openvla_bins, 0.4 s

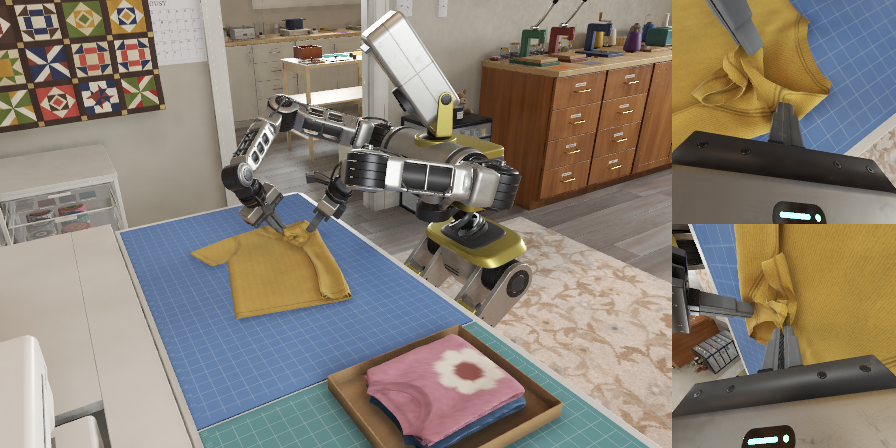R -153 8 1410, 42 60 68, -60 75 -28, 4. L -68 10 1451, -54 69 48, 27 -40 88, 0. Base. Camera 1395, -3 -91 -42

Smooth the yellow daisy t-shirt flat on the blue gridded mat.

124 128 127 128 128 128 0 128 128 128 128 128 128 0 128 128 128
